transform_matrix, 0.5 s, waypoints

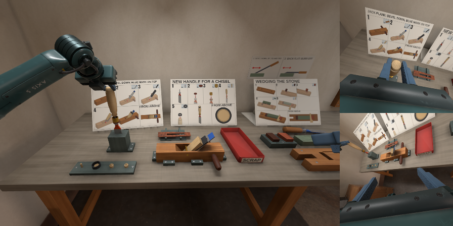R 260 -392 274, 70 37 -61, 11 -90 -43, 110. L 674 104 310, 77 -11 -63, -14 -99 0, 26. Base. Camera 119 -20 454, 87 -19 -45, -22 -98 0
right matrix: 0.706 0.105 0.700 0.260 -0.235 -0.898 0.372 -0.392 0.668 -0.428 -0.609 0.274; gripper: 0.110
left matrix: 0.621 -0.136 0.771 0.674 -0.083 -0.991 -0.108 0.104 0.779 0.004 -0.627 0.310; gripper: 0.026
base: 0.000 0.000 0.000

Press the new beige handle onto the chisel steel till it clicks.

left matrix: 0.622 -0.136 0.771 0.673 -0.083 -0.991 -0.109 0.104 0.778 0.004 -0.628 0.291; gripper: 0.000
